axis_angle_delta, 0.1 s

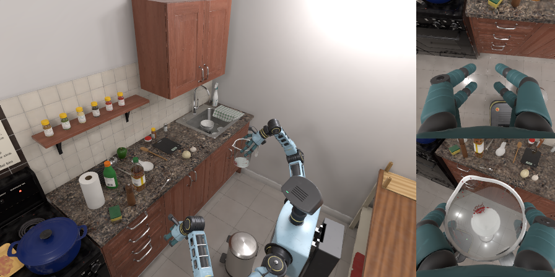R 451 -318 1375, 61 21 -76, 34 -94 2, 112, tips 19 -67 128, 19 67 129, -19 60 133, -19 -62 132. L 540 293 1180, 57 0 -82, 0 -100 0, 30, tips 19 23 131, 19 -23 131, -19 -23 131, -19 23 131. Base. Camera 88 834 2231, 39 -73 -57, -86 -50 6

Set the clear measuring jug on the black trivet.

right position: 0.1 0.0 0.0; rotation: -0.65 0.76 -0.07 0.1; gripper: 10.2; thumb: -0.1 1.9 0.5; index: 0.1 -3.0 0.5; middle: 0.1 -5.9 -0.4; ring: 0.2 6.1 -0.3
left position: 0.1 0.0 0.0; gripper: 3.0; thumb: 0.0 0.0 0.0; index: 0.0 0.0 0.1; middle: 0.0 0.0 0.1; ring: 0.0 0.0 0.0
base: 4.3 0.1 2.0
